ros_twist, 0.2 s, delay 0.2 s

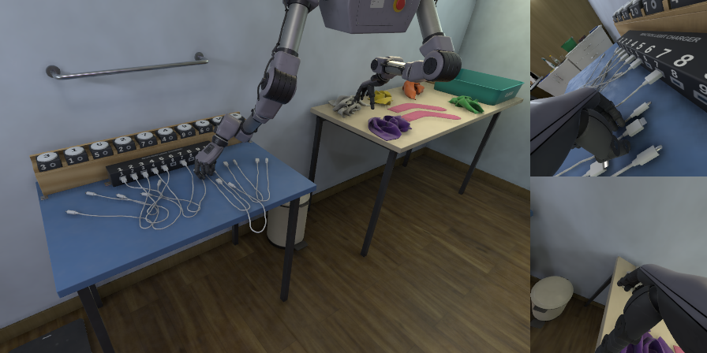R 190 -250 205, 0 0 -100, 100 0 0, 96, tips 15 -12 123, 26 105 124, 5 106 125, -16 106 122, -40 102 103. L 113 556 15, 0 -1 -100, 25 -97 0, 23, tips 15 -27 125, 22 -64 125, 5 -65 125, -11 -40 66, -27 -38 59. Base. Camera -955 790 695, 77 -36 -54, -40 -92 4

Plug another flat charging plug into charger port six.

right_twist: {linear: {x: 0.000, y: 0.000, z: 0.000}, angular: {x: 0.00, y: 0.00, z: 0.00}}
right_gripper: {position: 0.096}
right_thumb: {thumb_x: 0.000, thumb_y: 0.000, thumb_z: 0.000}
right_index: {index_x: 0.000, index_y: 0.000, index_z: 0.000}
right_middle: {middle_x: 0.000, middle_y: 0.000, middle_z: 0.000}
right_ring: {ring_x: 0.000, ring_y: 0.000, ring_z: 0.000}
right_little: {little_x: 0.000, little_y: 0.000, little_z: 0.000}
left_twist: {linear: {x: 0.036, y: 0.000, z: -0.002}, angular: {x: 0.00, y: 0.00, z: 0.00}}
left_gripper: {position: 0.024}
left_thumb: {thumb_x: -0.001, thumb_y: -0.005, thumb_z: 0.002}
left_index: {index_x: 0.001, index_y: -0.005, index_z: 0.001}
left_middle: {middle_x: 0.000, middle_y: 0.000, middle_z: 0.000}
left_ring: {ring_x: 0.000, ring_y: 0.000, ring_z: 0.000}
left_little: {little_x: 0.000, little_y: 0.000, little_z: 0.000}
cmd_vel: {linear: {x: 0.000, y: 0.000}, angular: {z: 0.00}}
